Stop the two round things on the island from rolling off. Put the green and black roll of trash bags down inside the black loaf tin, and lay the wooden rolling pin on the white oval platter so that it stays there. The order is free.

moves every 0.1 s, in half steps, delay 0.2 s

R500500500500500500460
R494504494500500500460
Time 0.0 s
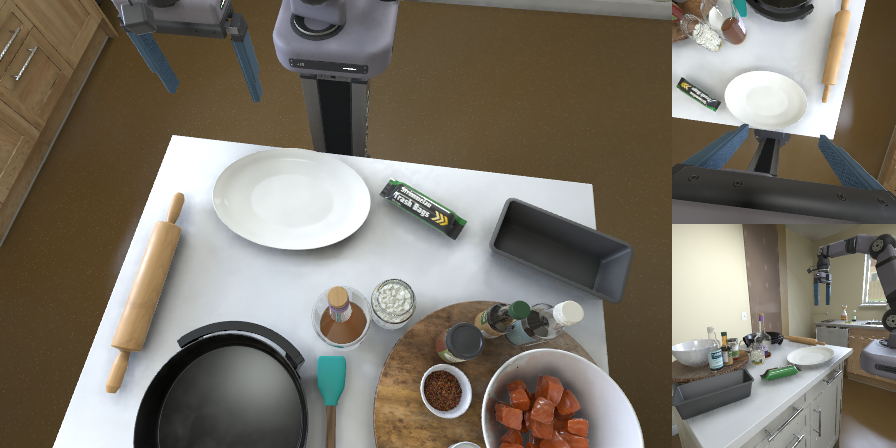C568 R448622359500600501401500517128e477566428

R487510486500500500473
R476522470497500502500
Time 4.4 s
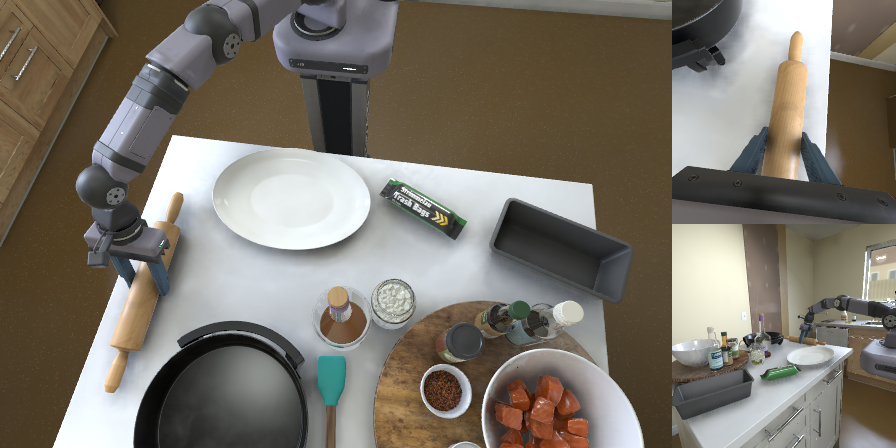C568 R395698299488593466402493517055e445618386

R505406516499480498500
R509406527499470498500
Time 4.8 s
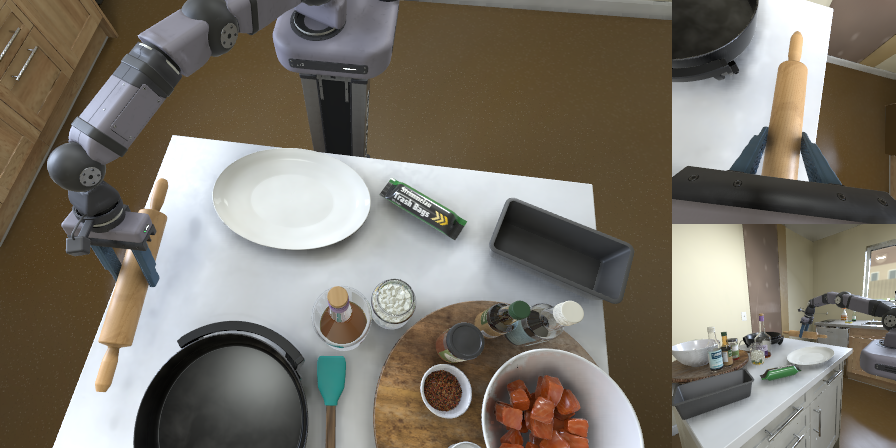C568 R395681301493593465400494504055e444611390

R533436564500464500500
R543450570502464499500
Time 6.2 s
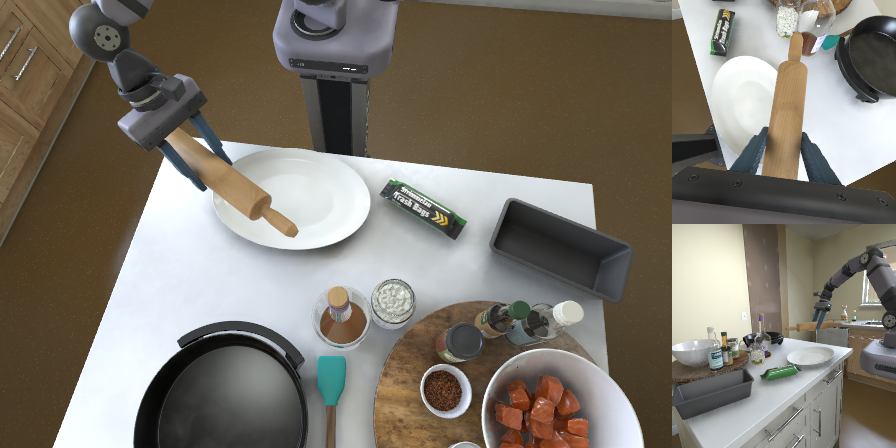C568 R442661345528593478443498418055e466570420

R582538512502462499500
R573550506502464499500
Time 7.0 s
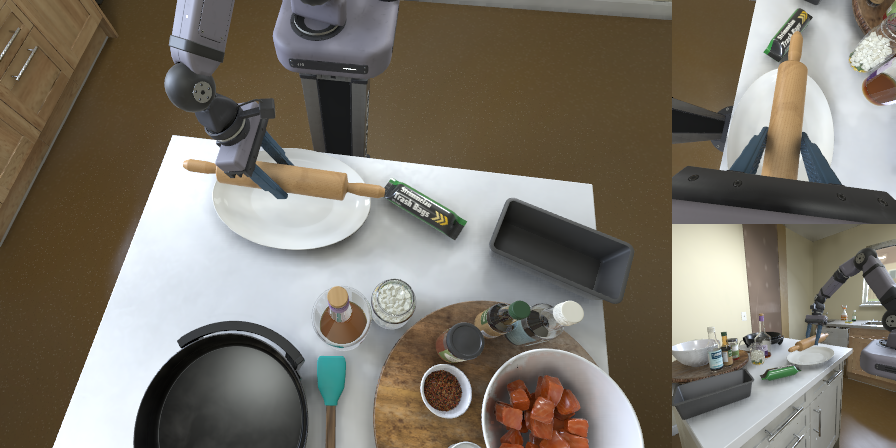C568 R468681349536593494484500401055e469574411

hold
hold
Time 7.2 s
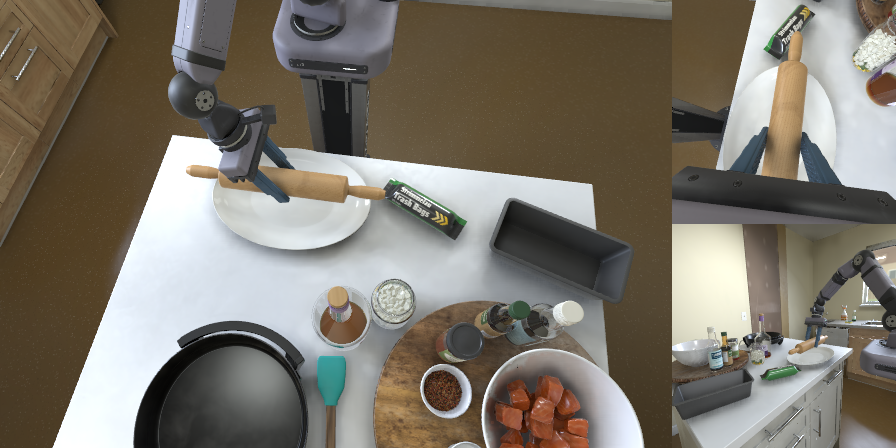C568 R468683349536593494484500401055e469574411

hold
R501510502
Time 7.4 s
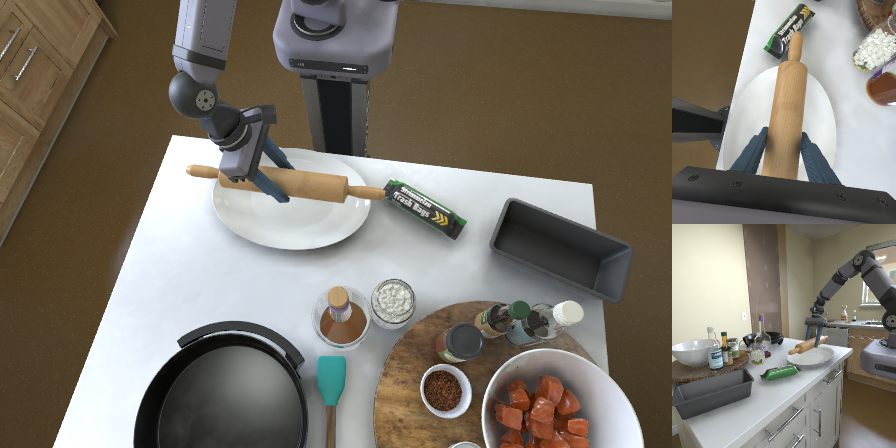C568 R468683349536593494483500401055e469574411

R501526502
R502540503
R501548502
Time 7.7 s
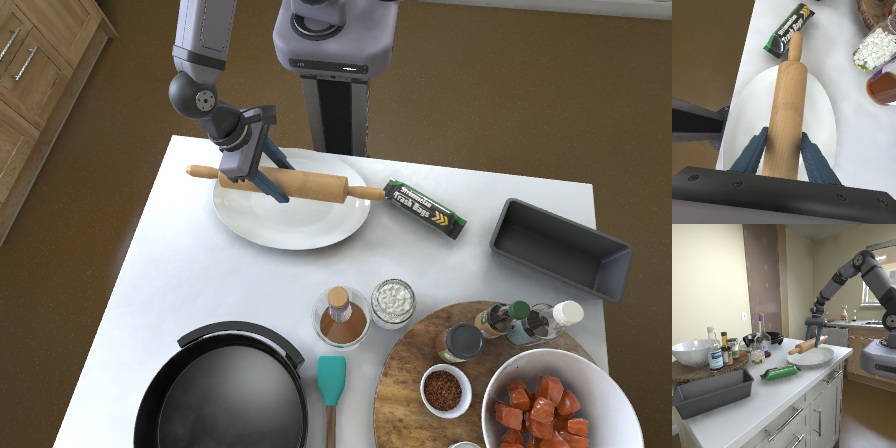C568 R468685349536593494483500401055e468575410

R502544503
R499532503
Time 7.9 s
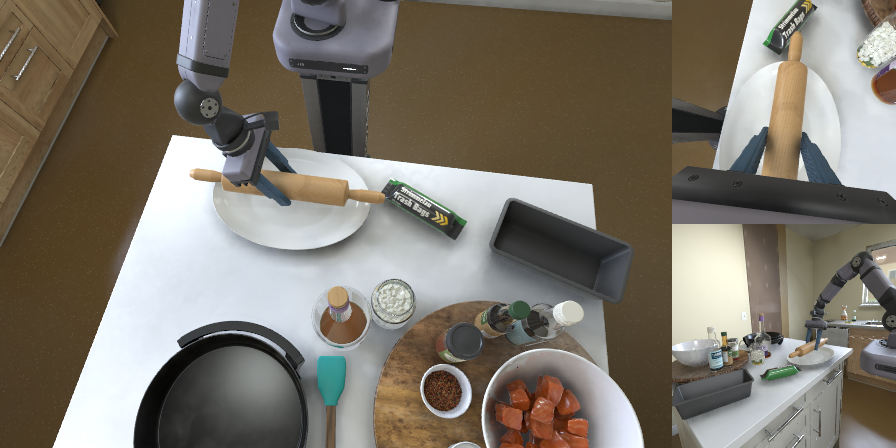C568 R468690349536593494483500401055e467577407

R498518501
R498508501
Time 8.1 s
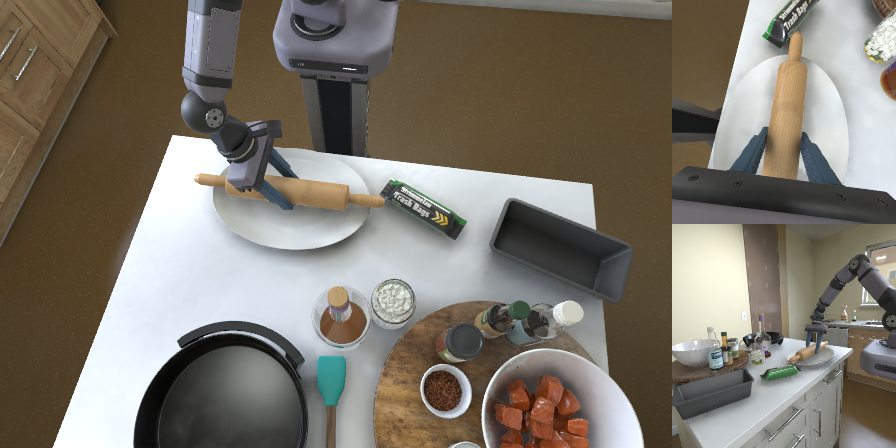C568 R469695350536593494484500401055e466578405

hold
hold
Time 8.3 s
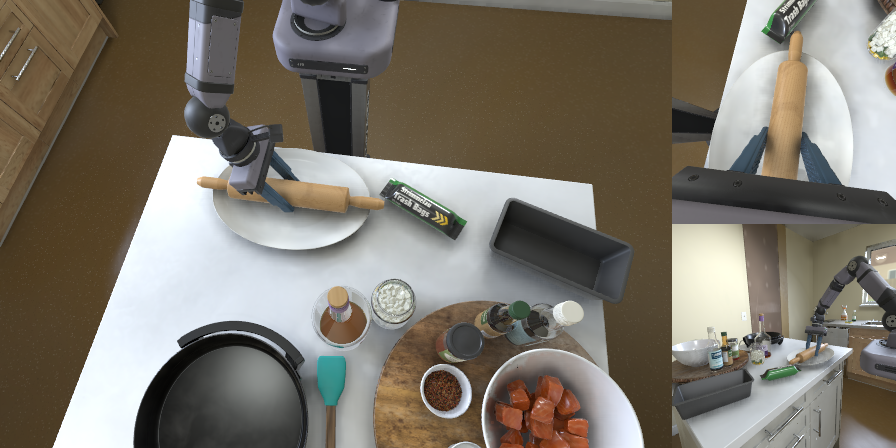C568 R469696350536593494483500401055e466578405

R500506500501500502531
hold
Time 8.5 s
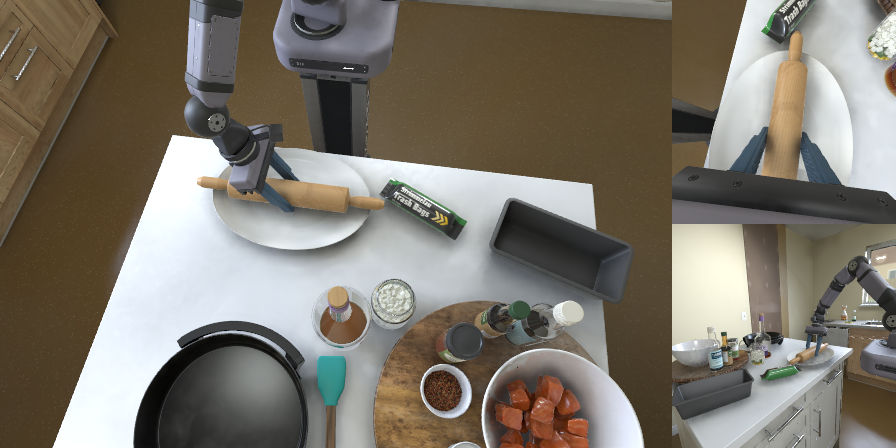C568 R469696350536593494483500401055e466578405

R501502502
R501494502
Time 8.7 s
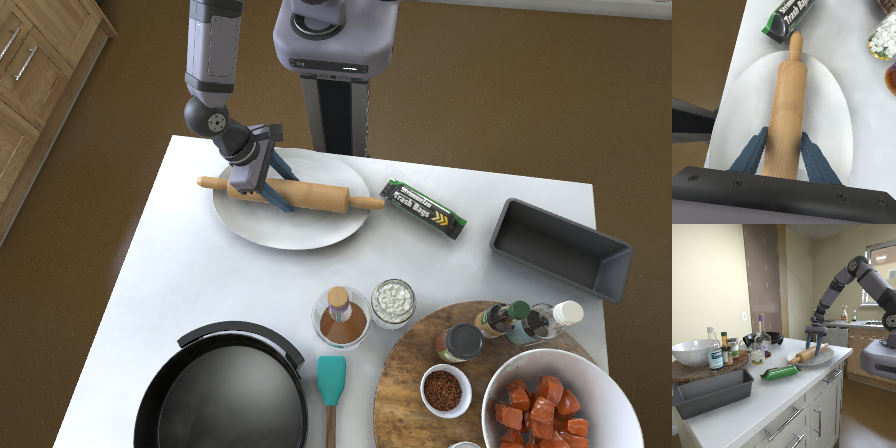C568 R469696349536593494484500401084e466579405

R500486500
R500476500
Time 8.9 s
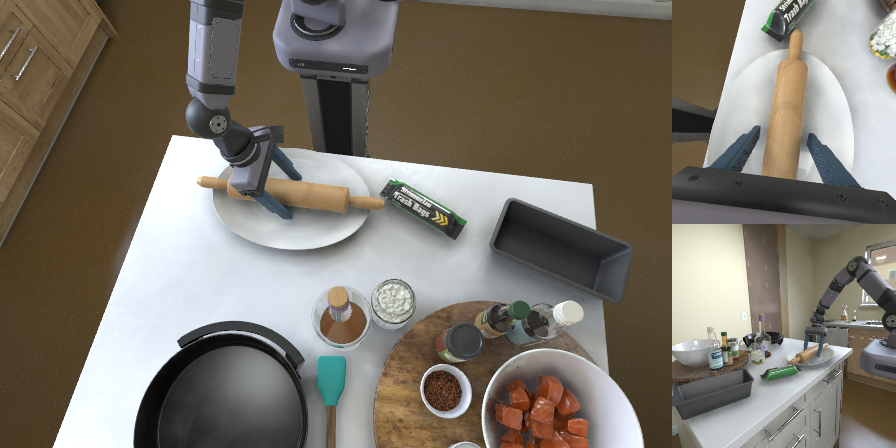C568 R469696350535593494483500401086e466578405

R500454500
R504434500
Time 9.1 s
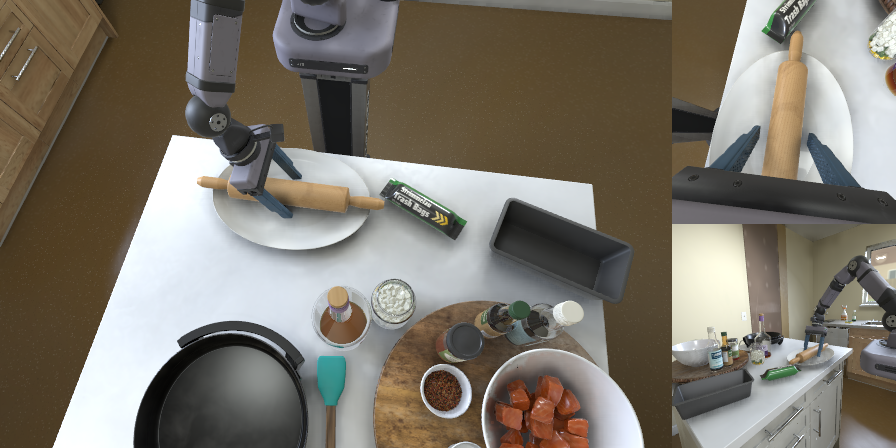C568 R469694350535593494483500401086e467577406

R524424497499506498500
R548424495501512497500
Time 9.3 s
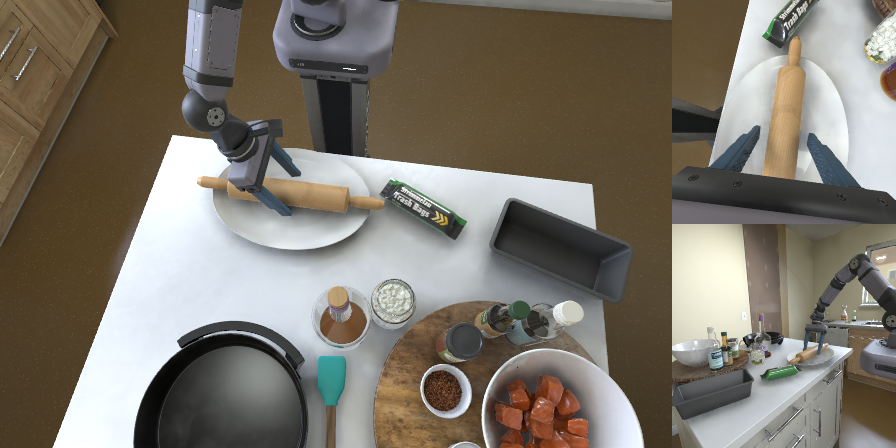C568 R469689349535593494483500401086e468575410

R574442491500516496500
R592462490500518496500
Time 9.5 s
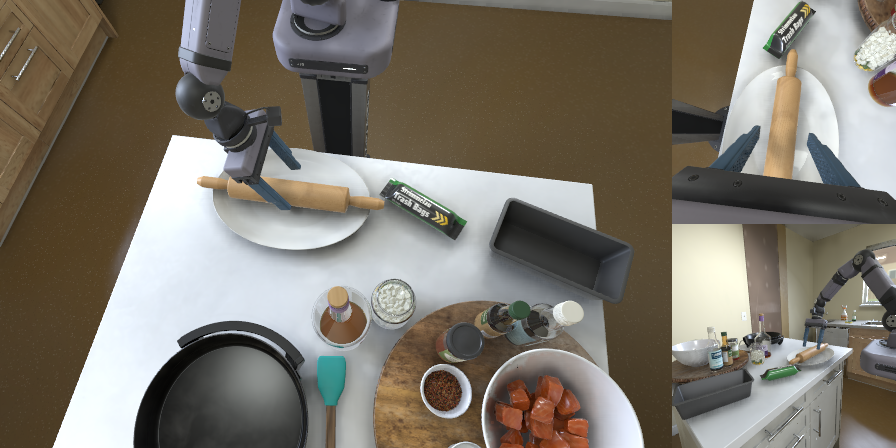C568 R472680349535593492480500402086e472571415

R601478490500518496500
R601486487500518496500
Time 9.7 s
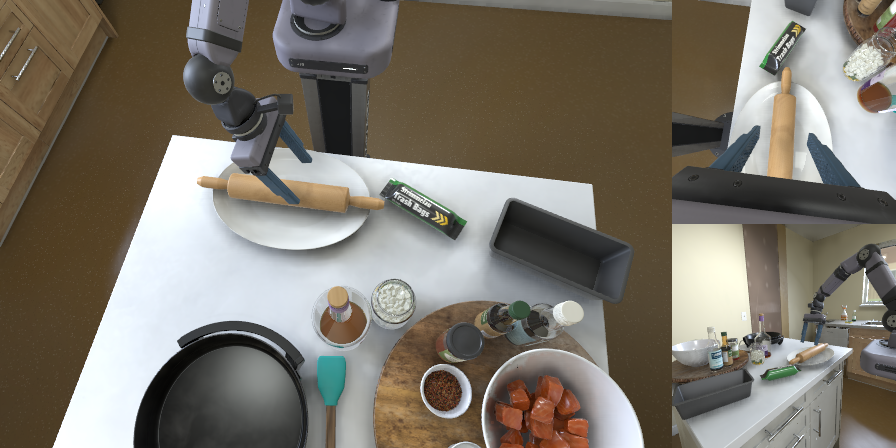C568 R481674348536593490474500404086e476569418

R601492487500518496500
R602494489499518494500
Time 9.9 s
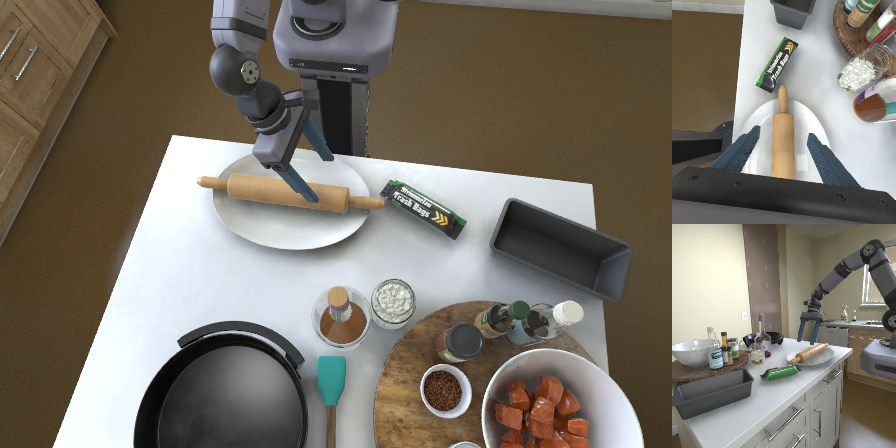C568 R492672347536592487467500406086e480568420

R602496489497518495500
R601498490497518495500
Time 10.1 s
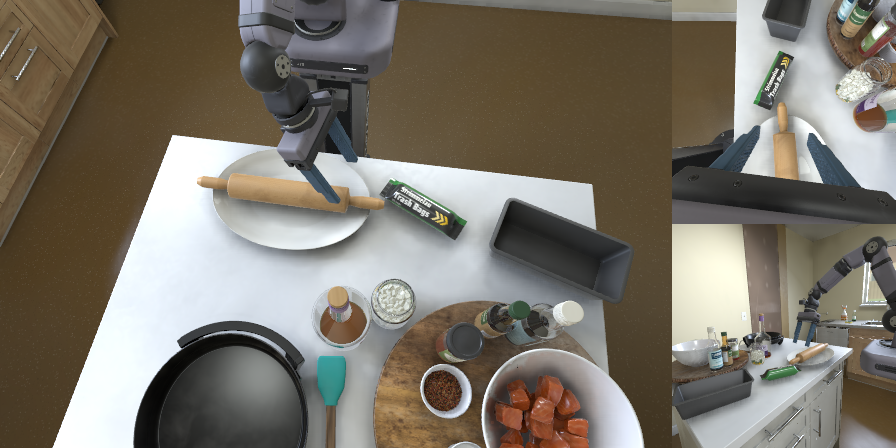C568 R503672345536592485460500408086e483567422

R601500487497518495500
R600502488500518496500
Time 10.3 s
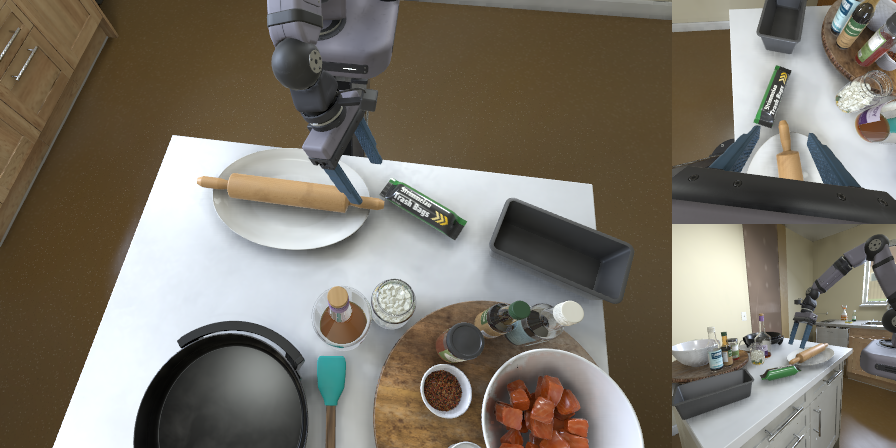C568 R515671344536591481454500411086e486567422

R589504490500514496500
R574508491498510497500
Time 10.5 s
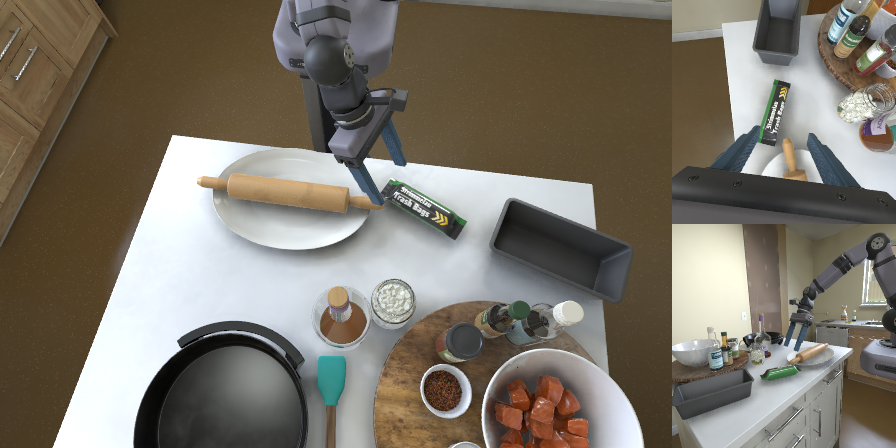C568 R526672342536591478448500415086e490567422

R552512493499508498500
R529512494499504498500
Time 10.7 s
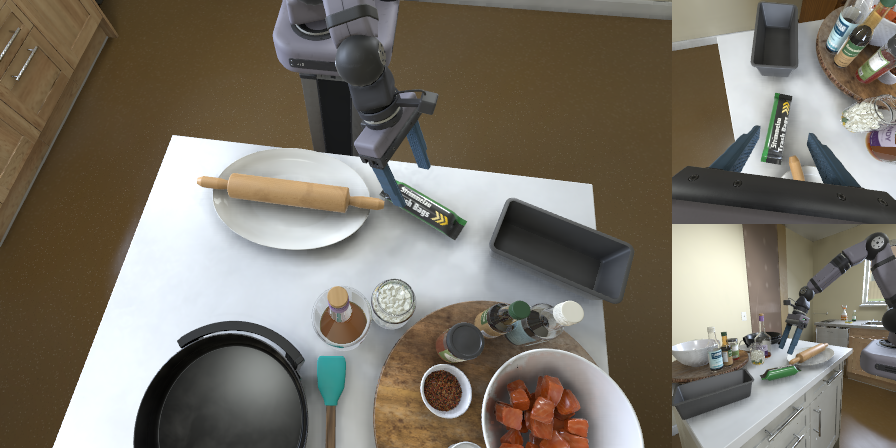C568 R535672341535590476444500417086e493568420

R512508497
R503504501
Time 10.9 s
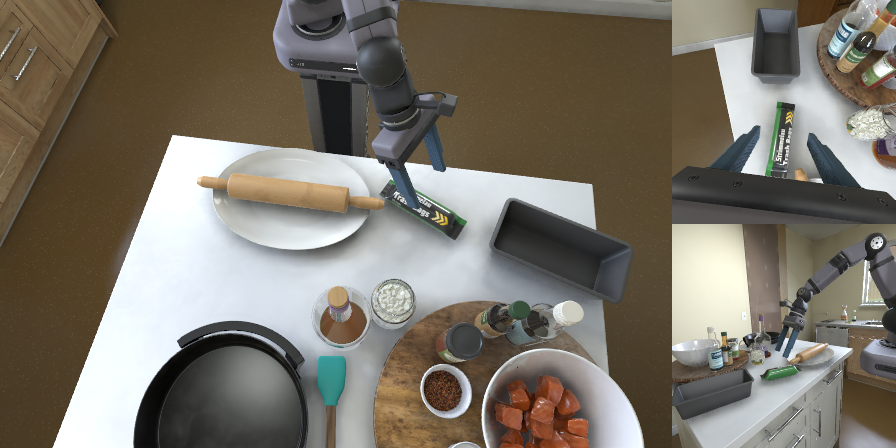C568 R540674341535590475441500419086e494569419

hold
R500500500
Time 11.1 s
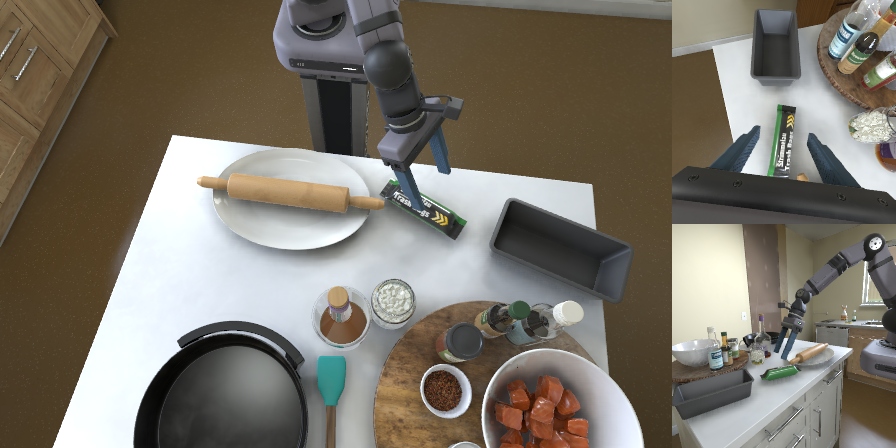C568 R541674340535590474441500419086e494569419

R499504498
R499522498
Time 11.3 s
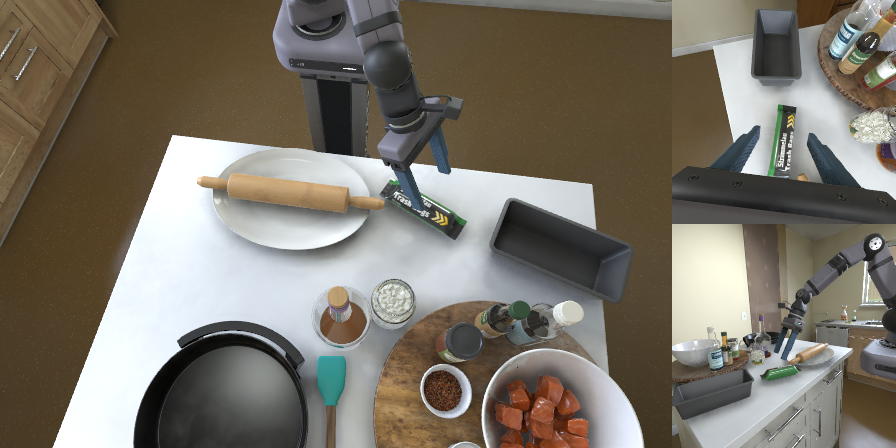C568 R541675340535590474441500419086e494569419

R499546498
R499570498
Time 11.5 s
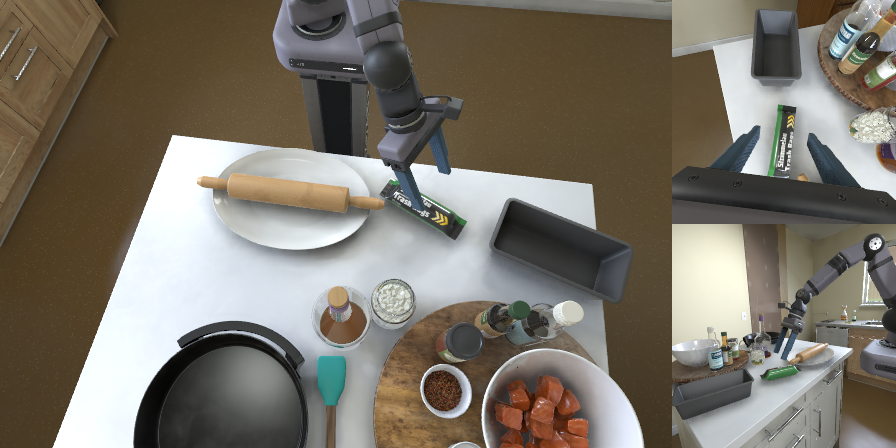C568 R541675340536590474441500419086e495570418

R499584498
R497578499
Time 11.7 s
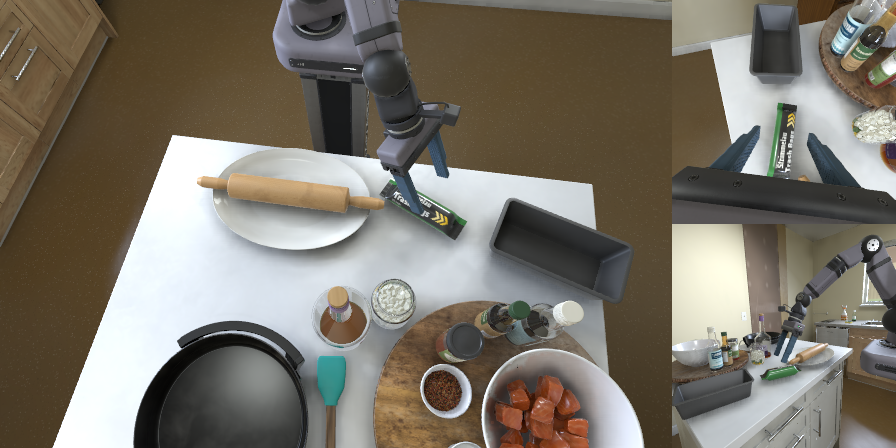C568 R541681340536590474442500419086e496572414

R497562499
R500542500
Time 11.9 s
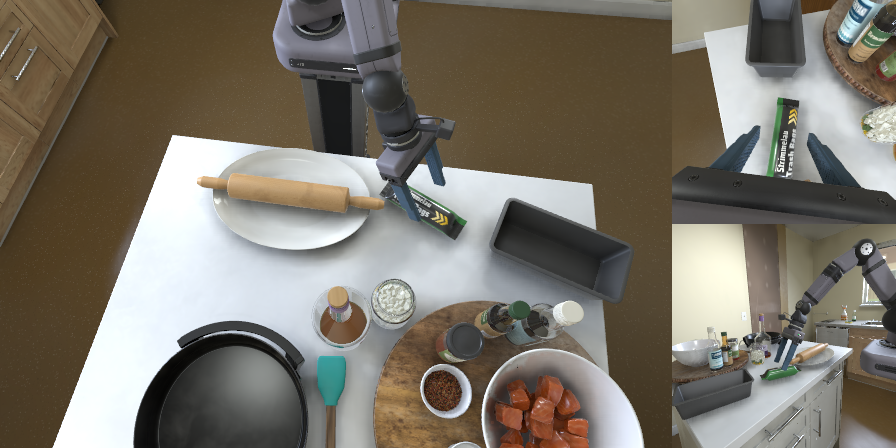C568 R541691340536590475442500419086e498575409

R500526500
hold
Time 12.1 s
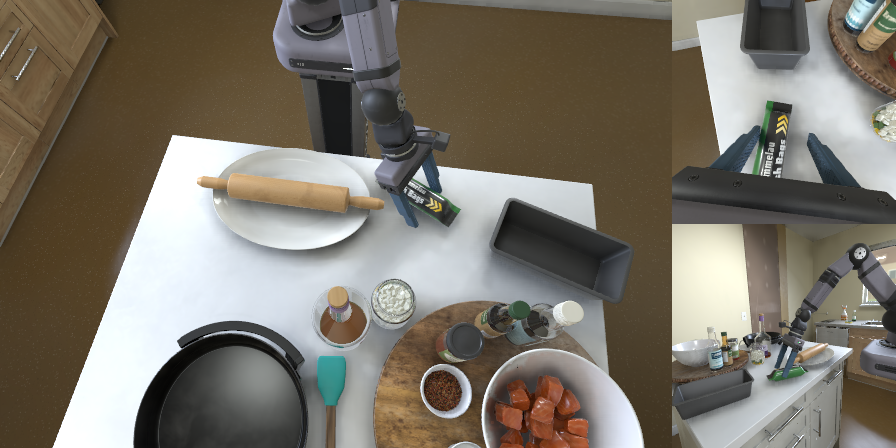C568 R540697340536590475442500419086e499577406

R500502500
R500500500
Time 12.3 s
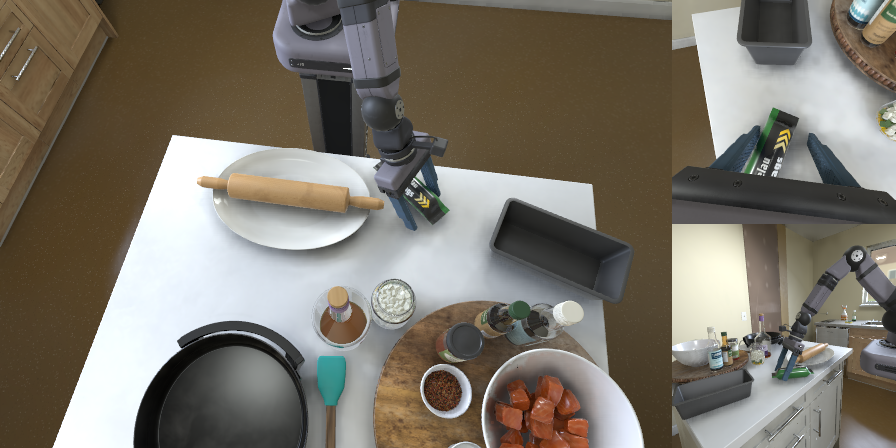C568 R540699340536590475442500419086e499577405

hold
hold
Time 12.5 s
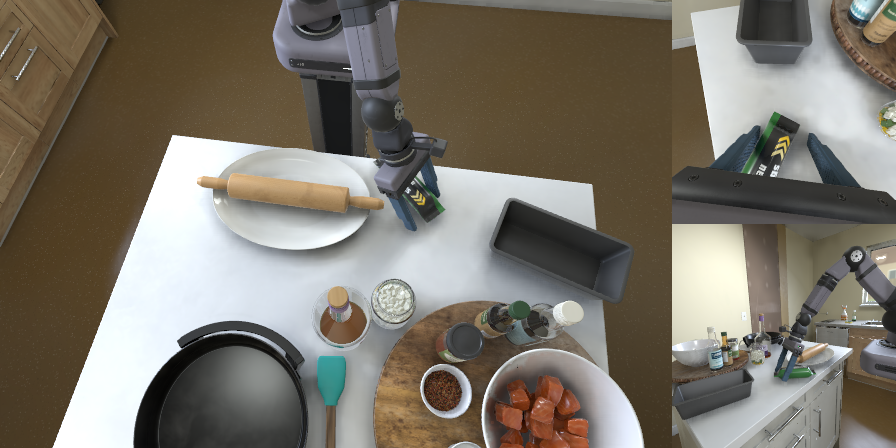C568 R540699340536590474442500419086e499577405

R499500505500504500500
R498500513500508500500
R498498520500512500500
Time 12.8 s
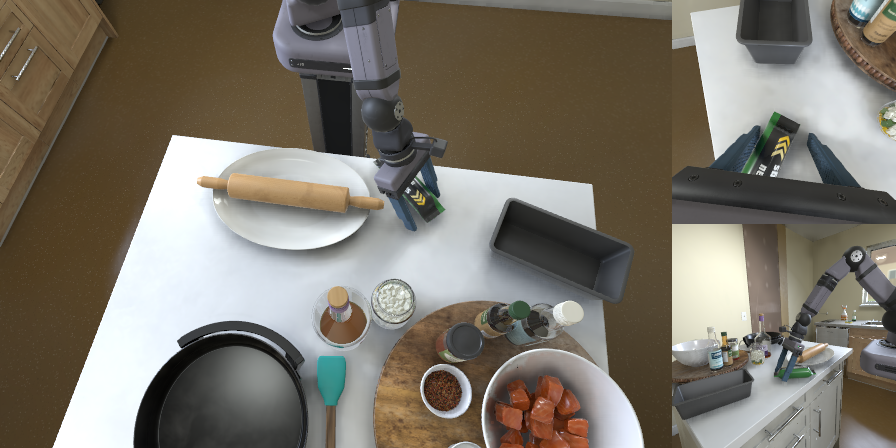C568 R540700341535590474441500420086e499577405

R496500525500514500500
R493500532500518500500
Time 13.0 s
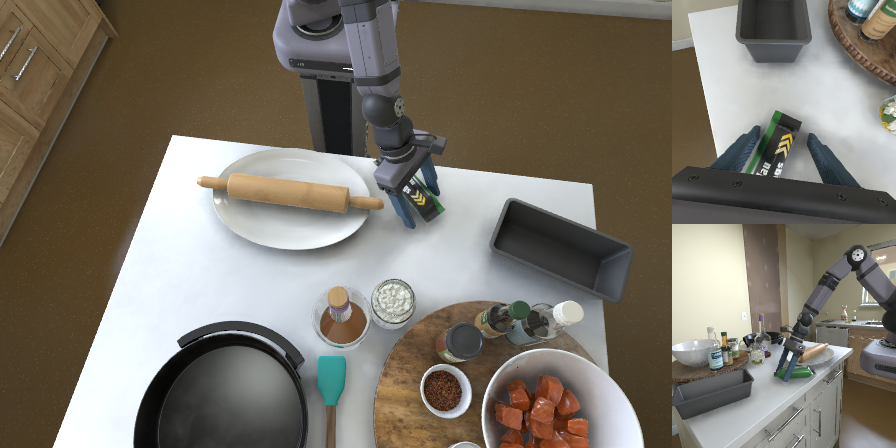C568 R540699343534590472437500422086e499576407

R490500534500520500500
R486500531500522500500
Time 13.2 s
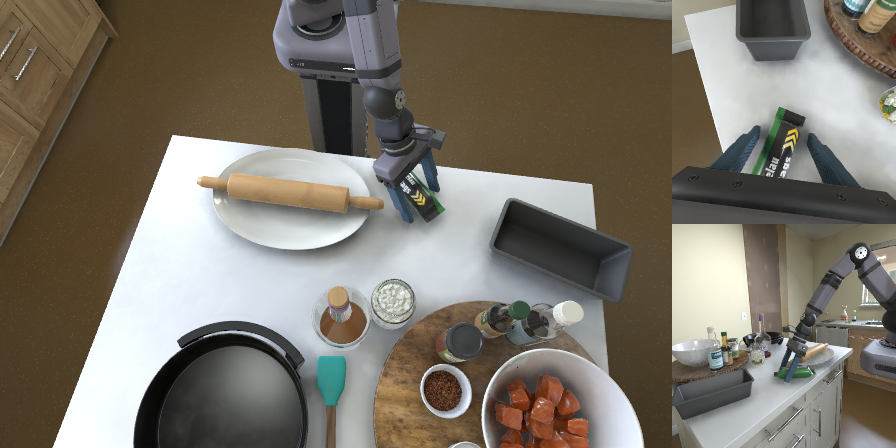C568 R539699346532590470432500427086e499575410

R482500529500522500500
R483502522500518500500
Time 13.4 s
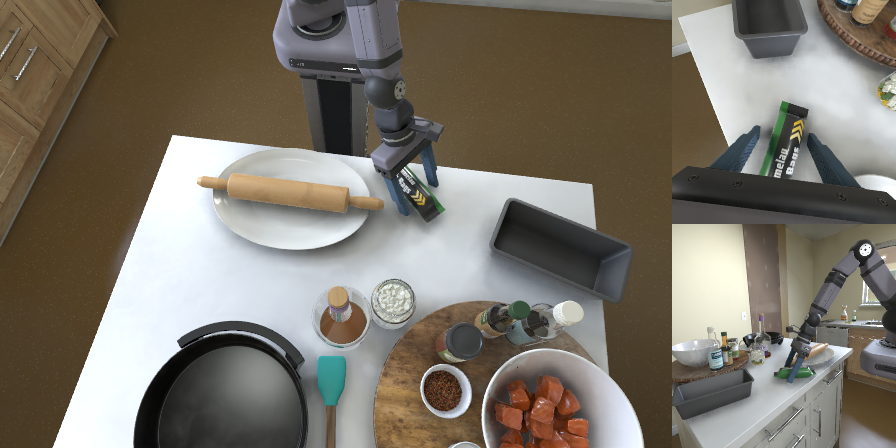C568 R538699349530590467426500433086e499573413

R484502516500514500500
R485502511500510500500
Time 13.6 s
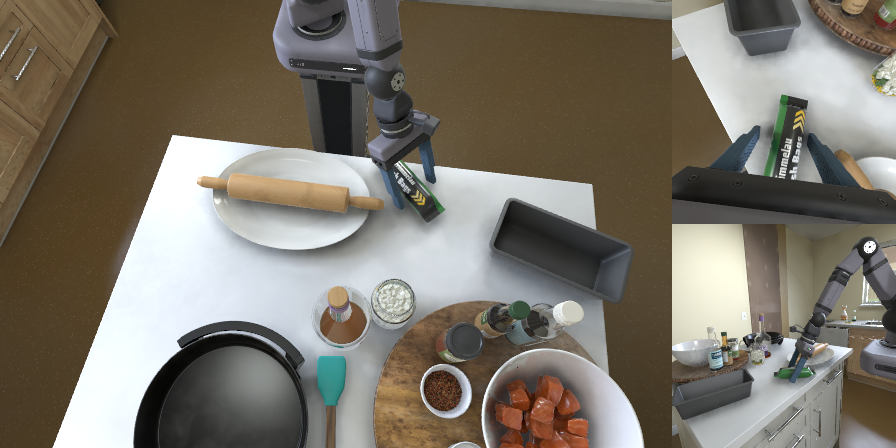C568 R536699352527590465421500438086e499572415

R492502510500506500500
R496502505500504500500
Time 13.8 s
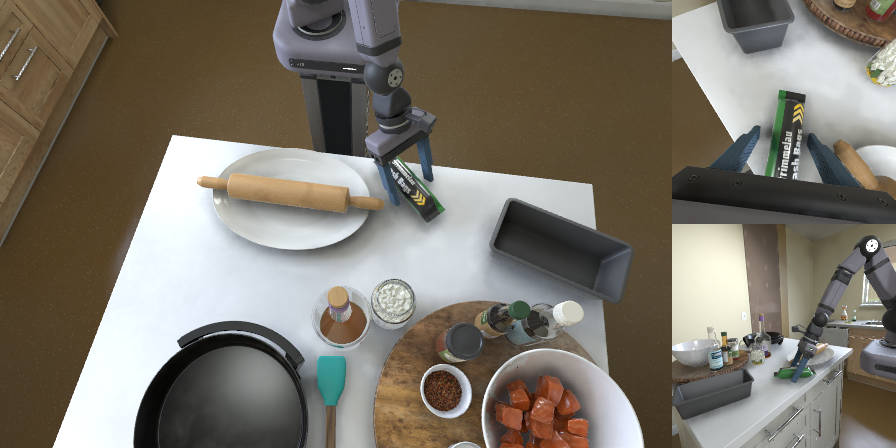C568 R534699353526590464419500442086e499571416

hold
hold
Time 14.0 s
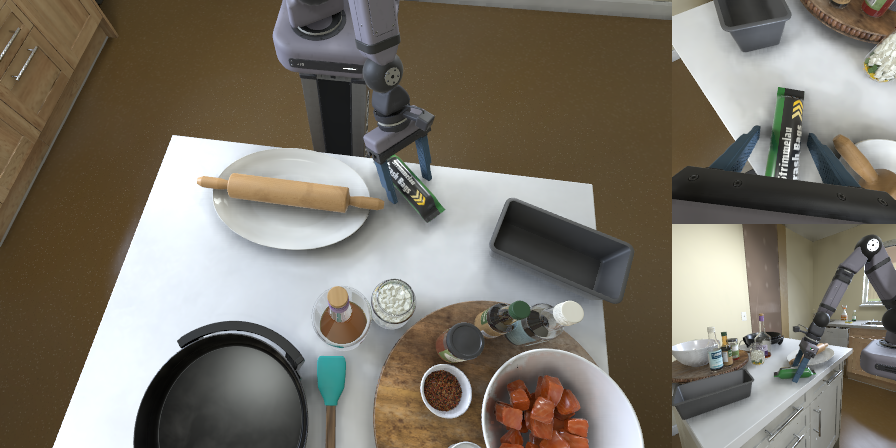C568 R534699354525590464418500443086e499571416

R500500500500500500460
R500500500500500500460
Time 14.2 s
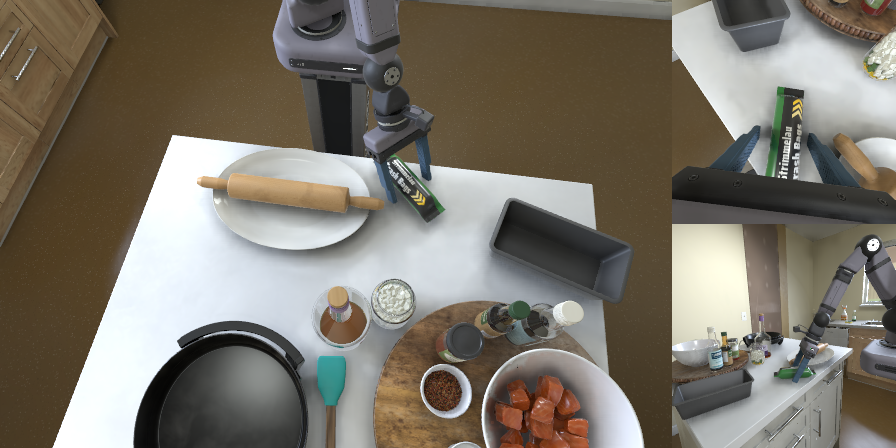C568 R534699354525590464418500443086e499571416

R500500500500500500460
R500500500500500500460
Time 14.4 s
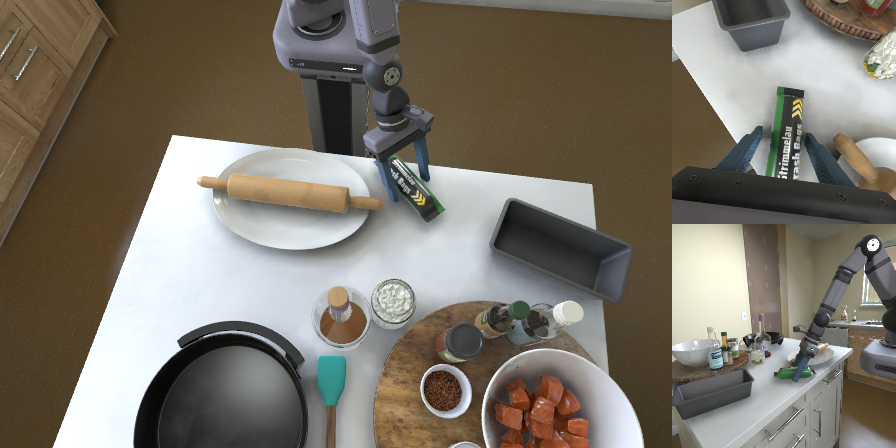C568 R534699354525590464418500443049e499571416

R500500500500500500490
R500492500500500500490
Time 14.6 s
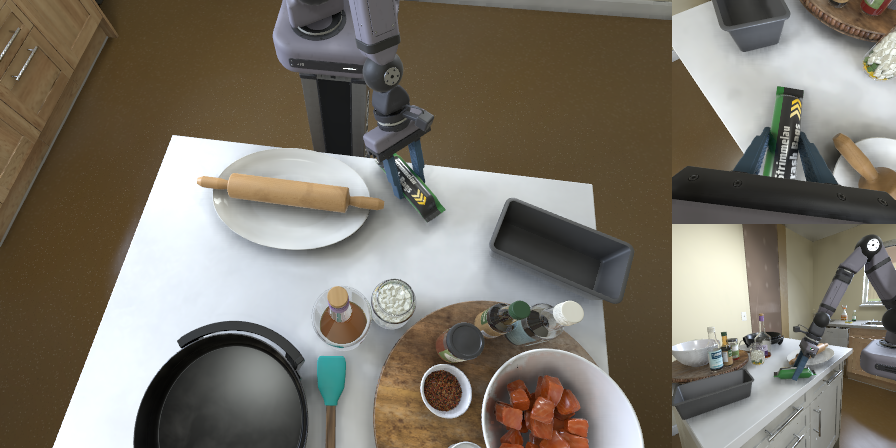C568 R534699354525590464418500443049e499571416

R500482500500500500490
R502474499
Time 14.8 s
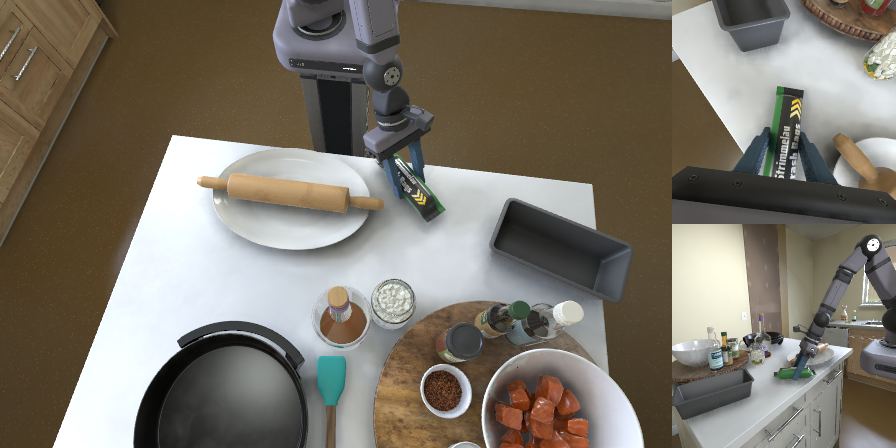C568 R534699354525590464418500443049e499571417

R502470499500498500500e492488521
R505464497e484496532
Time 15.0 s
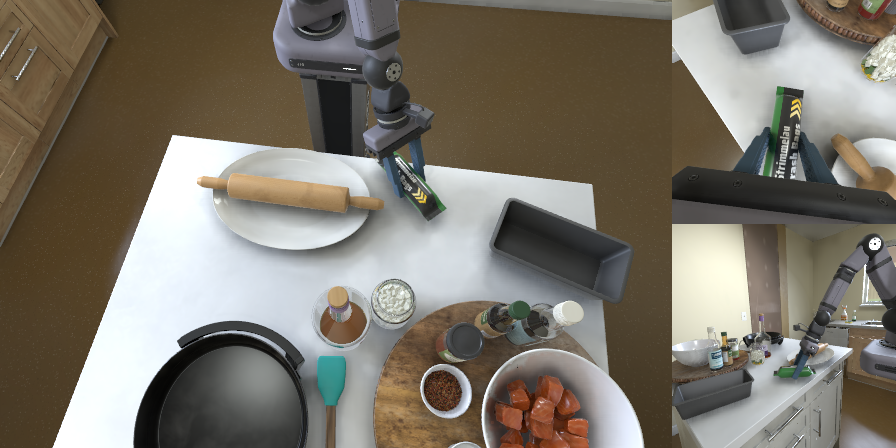C568 R534696354525590464418500443049e498569418

R501456502501498502500
R499444498499498503500
